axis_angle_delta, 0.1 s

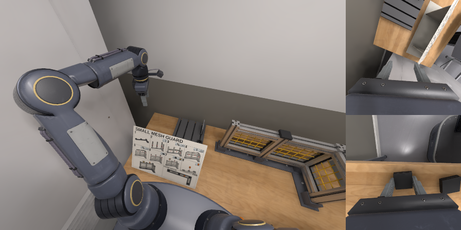R 154 -564 15, 0 0 -100, -11 99 0, 47. L 475 310 401, 0 0 -100, -95 -32 0, 60. Base. Camera 47 23 839, 63 20 -75, 31 -95 0

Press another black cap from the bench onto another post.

right position: 0.1 0.1 1.6; rotation: -0.05 0.96 0.27 0.1; gripper: 3.7
left position: 0.0 0.0 0.0
base: 0.0 0.0 0.0
